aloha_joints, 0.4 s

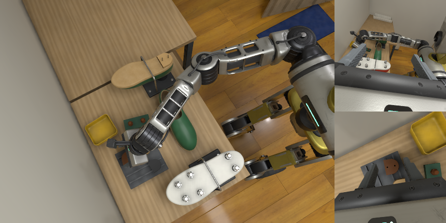R joints 85 10 -72 50 -125 76 41, 688 -100 84, 51 -3 -86, -4 -100 0, 62. L joints 86 59 -27 85 -37 91 -28, 376 244 445, 7 -97 -22, -100 -7 1, 110. Torso joints 308. Base. Camera 561 39 931, -7 -27 -96, -94 34 -2
[1.504, 1.034, -0.473, 1.481, -0.649, 1.580, -0.491, 1.00, 1.479, 0.173, -1.254, 0.871, -2.186, 1.332, 0.716, 0.57, 0.308, 0.000, 0.000, 0.000]

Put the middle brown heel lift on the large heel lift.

[1.503, 1.034, -0.473, 1.481, -0.648, 1.580, -0.492, 1.00, 1.453, 0.163, -1.264, 0.850, -2.199, 1.292, 0.717, 0.57, 0.308, 0.000, 0.000, 0.000]
